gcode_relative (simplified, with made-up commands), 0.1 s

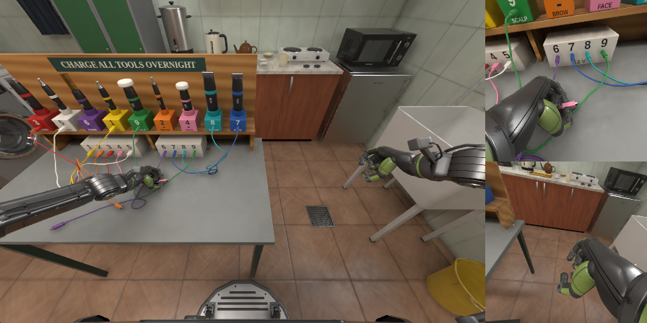R 439 -373 166, 16 43 -89, 96 -26 4, 16, tips 17 25 107, 17 69 108, 7 43 74, -10 40 66, -21 39 59. L 517 340 1, 17 -45 -87, -96 -29 -4, 0, tips 18 -34 106, 20 -56 108, 6 -43 72, -10 -41 64, -21 -39 58. Base. Head 0 46. Camera 102 0 556, 70 0 -72, 0 -100 0

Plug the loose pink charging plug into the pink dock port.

T2 G91 G1 X-0.2 Y0.1 Z1.0 A0.0 B0.0 C0.0 S0.1
T2 M100 (thumb) 0.0 -0.4 -1.0
T2 M100 (middle) 0.0 -0.1 -2.2
T2 M100 (ring) 0.0 0.0 -1.6
T2 M100 (little) 0.1 -1.0 -1.6
